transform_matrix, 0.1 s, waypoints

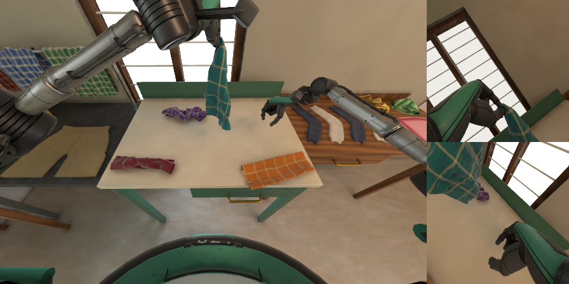R 564 -237 977, -11 17 -98, 83 56 0, 18, tips 15 24 124, 15 70 126, 6 43 74, -10 40 66, -21 39 60. L 530 -8 1284, 63 -22 -75, -74 15 -66, 0, tips 16 -40 123, 16 -55 124, 7 -45 63, -10 -43 56, -22 -42 51. Base. Head 0 48. Camera 96 0 1394, 64 0 -77, 0 -100 0
right matrix: -0.548 0.830 -0.106 0.564 0.813 0.558 0.165 -0.237 0.196 0.005 -0.981 0.977; gripper: 0.018; thumb: 0.015 0.024 0.124; index: 0.015 0.070 0.126; middle: 0.006 0.043 0.074; ring: -0.010 0.040 0.066; little: -0.021 0.039 0.060
left matrix: -0.256 -0.738 0.625 0.530 -0.964 0.148 -0.220 -0.008 0.070 -0.659 -0.749 1.284; gripper: 0.000; thumb: 0.016 -0.040 0.123; index: 0.016 -0.055 0.124; middle: 0.007 -0.045 0.063; ring: -0.010 -0.043 0.056; little: -0.022 -0.042 0.051
base: 0.000 0.000 0.000
head: 0.001 0.839

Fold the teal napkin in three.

right matrix: -0.509 0.851 -0.128 0.560 0.811 0.524 0.261 -0.233 0.289 0.029 -0.957 0.981; thumb: 0.015 0.024 0.125; index: 0.015 0.070 0.125; ring: -0.010 0.041 0.066; little: -0.022 0.039 0.060
left matrix: -0.339 -0.691 0.638 0.530 -0.936 0.180 -0.302 -0.006 0.094 -0.700 -0.708 1.284; gripper: 0.001; thumb: 0.016 -0.046 0.121; index: 0.017 -0.047 0.121; little: -0.021 -0.041 0.051
